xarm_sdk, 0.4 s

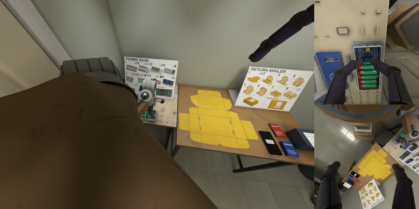R 278 58 600, 0 0 -100, 0 100 0, 126, tips 0 -74 146, 0 74 147. L 223 447 66, 0 0 -100, -62 -79 0, 13, tips 0 15 146, 0 -15 146. Base. Head 60 52. Camera 51 67 684, 30 53 -79, 87 -50 0
right.set_servo_cartesian([278.2, 57.6, 599.8, 180.0, 0.0, 180.0])
right.set_gripper_position(850)
right.move_thumb(0.0, -74.4, 146.1)
right.move_index(0.0, 73.7, 146.7)
left.set_servo_cartesian([222.7, 446.9, 66.5, -179.9, -0.1, -38.1])
left.set_gripper_position(87)
left.move_thumb(0.0, 15.0, 146.3)
left.move_index(0.0, -14.6, 146.5)
base.move(0.0, 0.0, 0.0)
head.move(60.0, 52.5)

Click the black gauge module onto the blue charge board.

right.set_servo_cartesian([278.1, 57.4, 599.9, 179.9, 0.0, 180.0])
right.move_index(0.0, 73.6, 146.8)
left.set_servo_cartesian([222.8, 446.0, 61.9, -179.9, 0.0, -38.2])
left.set_gripper_position(0)
left.move_thumb(0.0, 8.0, 143.7)
left.move_index(0.0, -5.6, 143.1)
base.move(-0.1, -0.1, 0.0)
